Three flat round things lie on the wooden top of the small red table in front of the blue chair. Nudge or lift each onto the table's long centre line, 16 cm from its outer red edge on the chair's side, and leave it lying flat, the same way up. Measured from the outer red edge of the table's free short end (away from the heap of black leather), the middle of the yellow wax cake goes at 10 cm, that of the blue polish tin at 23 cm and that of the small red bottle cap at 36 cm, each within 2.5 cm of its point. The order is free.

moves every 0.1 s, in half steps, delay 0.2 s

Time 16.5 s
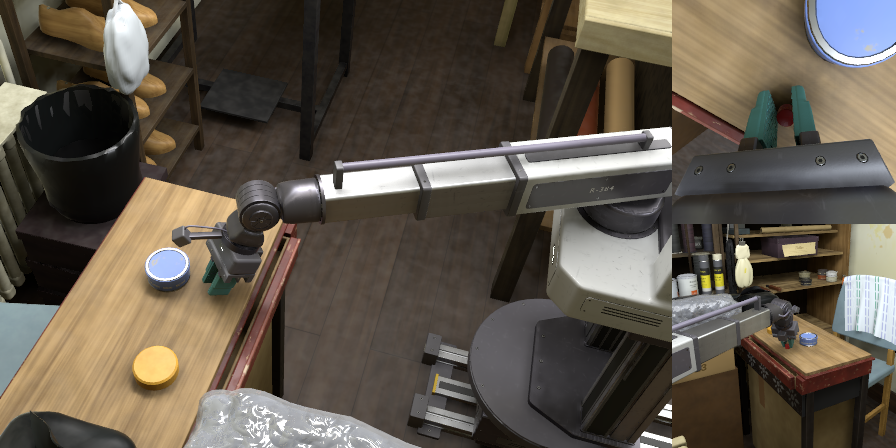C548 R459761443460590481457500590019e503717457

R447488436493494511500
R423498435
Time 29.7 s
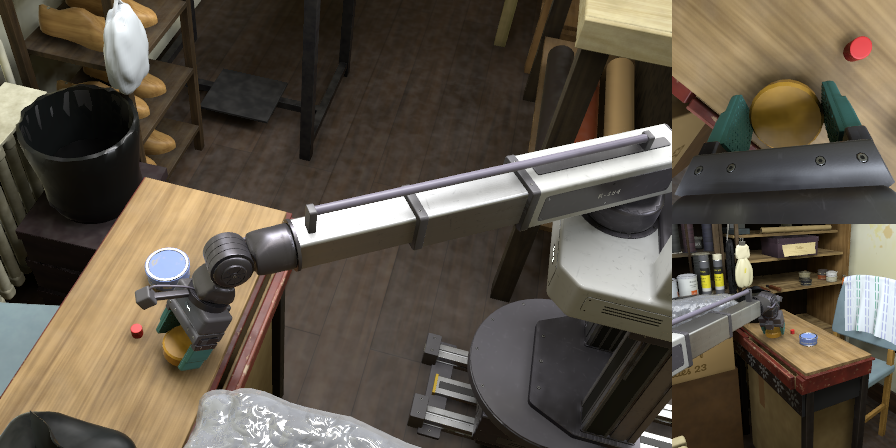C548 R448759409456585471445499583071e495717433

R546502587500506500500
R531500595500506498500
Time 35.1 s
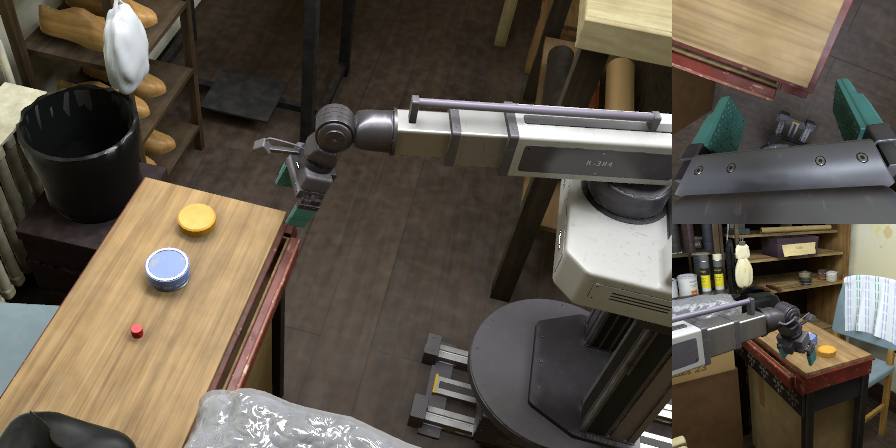C548 R491752486461592491478500597094e534707490

hold
hold
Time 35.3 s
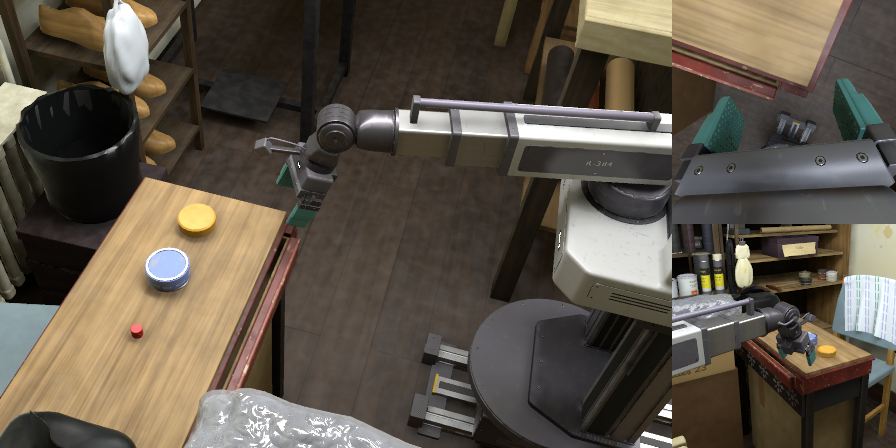C548 R491752486461591491478500598094e535707490

hold
hold
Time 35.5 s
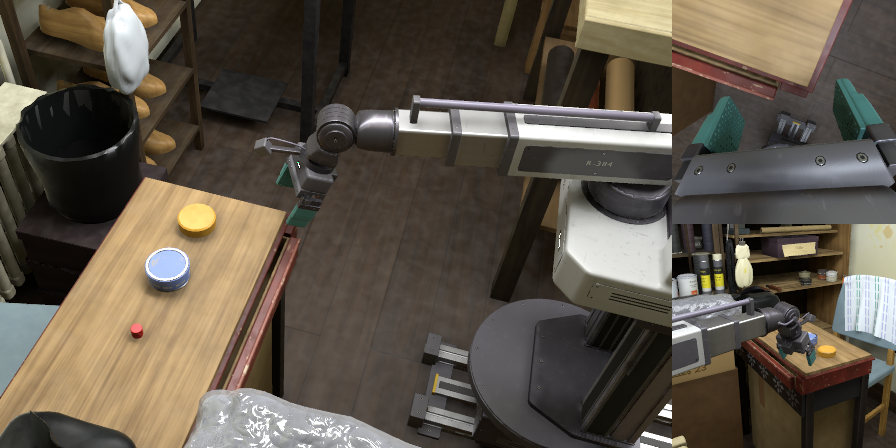C548 R490752486461591491478500598094e535707490

hold
hold
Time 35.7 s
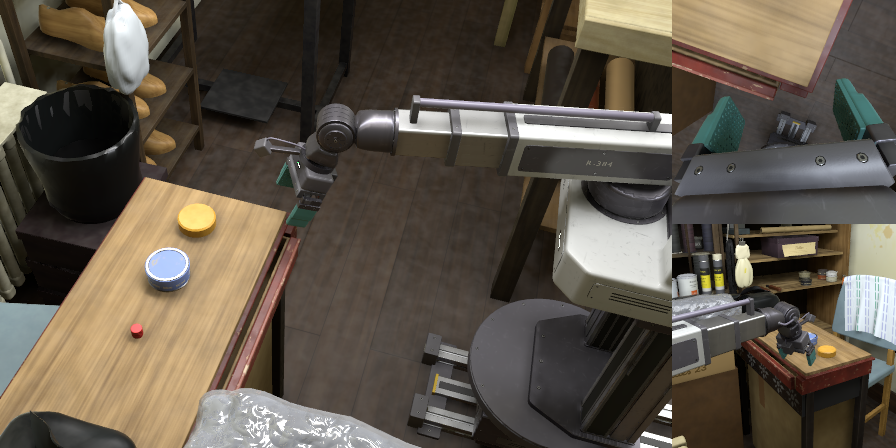C548 R490752486461591491478500598094e535707490

hold
hold
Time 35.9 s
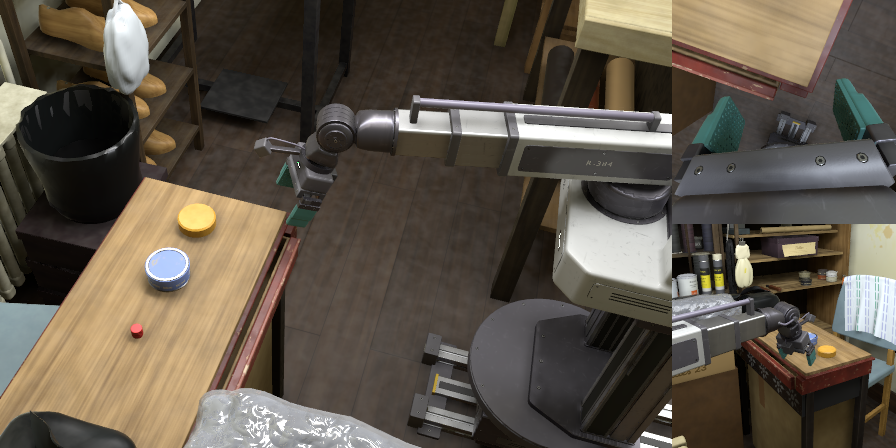C548 R490752486461591491478500598094e534707490

done
